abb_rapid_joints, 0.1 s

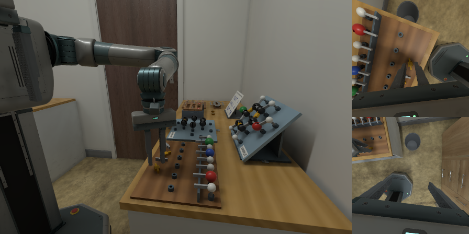R joints 122 41 -104 127 -67 83 -99, 453 -173 288, 0 0 -100, 0 -100 0, 128. L joints 85 33 -100 107 82 -79 28, 565 137 39, 0 0 -100, -74 -68 0, 29. Torso joints 658. Base. Camera 834 -285 337, -40 87 -29, 91 42 -2
T_ROB_R: MoveAbsJ [121.6,41.4,-103.6,126.8,-66.6,82.8,-98.9], vmax, fine, tool0;
T_ROB_R: g_MoveTo 128.0;
T_ROB_L: MoveAbsJ [85.0,33.3,-99.7,107.1,82.3,-79.3,27.5], vmax, fine, tool0;
T_ROB_L: g_MoveTo 29.3;
Set_torso [657.9];
Set_base [0.0,0.0,0.0];

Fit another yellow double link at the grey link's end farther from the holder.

T_ROB_L: MoveAbsJ [84.9,33.1,-99.7,107.1,81.7,-79.2,28.0], vmax, fine, tool0;
Set_base [0.1,0.0,0.0];
